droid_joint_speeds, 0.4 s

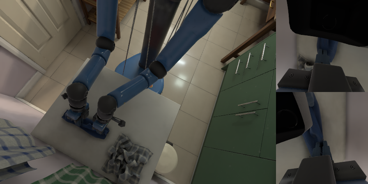R joints -12 25 88 -4 -81 -79, 678 -104 824, 52 3 -85, 85 0 52, 10. L joints -22 27 83 -10 -81 -69, 667 16 824, 51 -3 -86, -86 0 -51, 1. Torso joints 579. Base. Camera 605 140 1521, -30 -6 -95, -45 89 8

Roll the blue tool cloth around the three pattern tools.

[0.00, 0.09, -0.11, 0.01, -0.10, 0.00, 0.82, 0.03, 0.07, -0.10, 0.06, -0.06, -0.02, 0.88, 0.000, 0.000, 0.000, 0.000]
